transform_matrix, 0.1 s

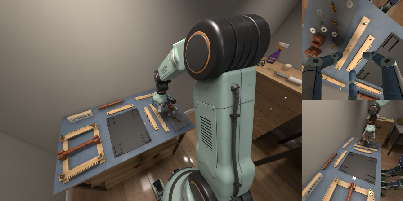R 427 -62 140, -1 0 -100, 0 100 0, 54, tips 0 -35 146, 31 17 147, -30 18 146. Base. Camera 44 177 710, 61 -28 -74, -42 -91 0
matrix: -1.000 0.000 -0.007 0.427 0.000 1.000 0.005 -0.062 0.007 0.005 -1.000 0.140; gripper: 0.054; thumb: 0.000 -0.035 0.146; index: 0.031 0.017 0.147; middle: -0.030 0.018 0.146
base: 0.000 0.000 0.000

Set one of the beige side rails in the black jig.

matrix: -1.000 0.000 -0.004 0.438 0.000 1.000 0.005 -0.062 0.004 0.005 -1.000 0.114; thumb: 0.000 -0.036 0.147; middle: -0.031 0.017 0.147
